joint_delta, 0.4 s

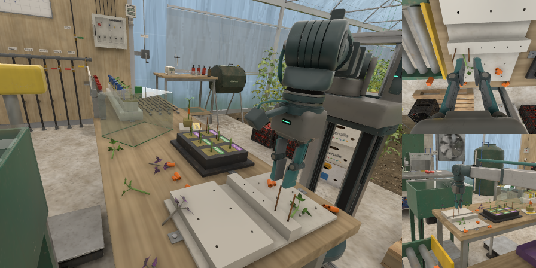R joints -24 91 176 172 0 -91 24, 789 325 973, 0 0 -100, 0 -100 0, 16. Torso joints 695. Camera 1099 542 1174, -46 -81 -35, -88 47 7

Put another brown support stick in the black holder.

R500479500500500521498500
